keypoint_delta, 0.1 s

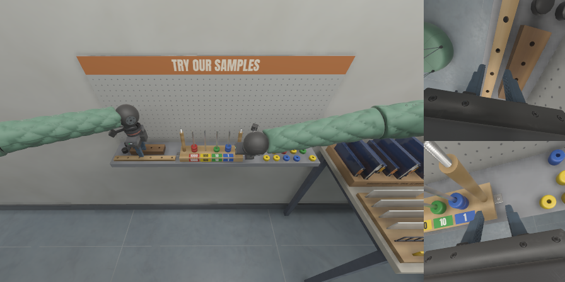R 154 600 544, 0 82 57, 100 0 1, 41. L -332 611 556, 0 100 0, 0 0 100, 34. Base. Head 0 44. Camera 671, 0 70 72, 100 0 0

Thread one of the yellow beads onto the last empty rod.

R557506505501500499501500499 L499500500500501500500501500 B500500500 E501500
